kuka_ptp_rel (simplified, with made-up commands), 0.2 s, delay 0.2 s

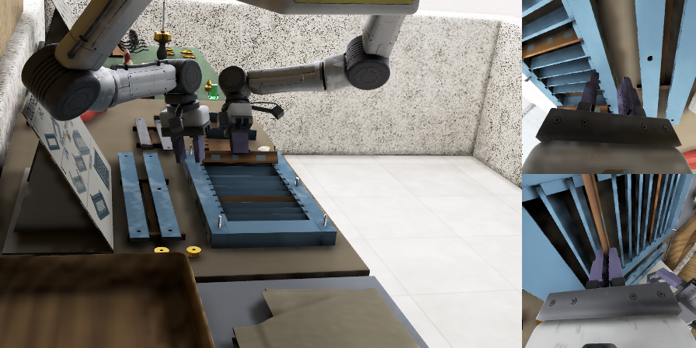R joints 28 18 -61 76 70 -93 -25, 332 -62 869, -61 22 -76, -72 25 65, 5. L joints 17 34 -66 113 40 -85 19, 263 107 900, -16 -14 -98, 71 68 -21, 32. Torso joints 557. Base. Camera -989 774 1412, 77 -53 -36, -53 -84 9

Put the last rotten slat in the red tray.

R: PTP_REL {A1 4.90, A2 -3.65, A3 -3.53, A4 -1.04, A5 -7.55, A6 1.85, A7 -1.90}
R: GRIP(0.4)
L: PTP_REL {A1 4.78, A2 -8.78, A3 -5.22, A4 -9.31, A5 9.04, A6 -7.34, A7 -15.02}
L: GRIP(12.4)
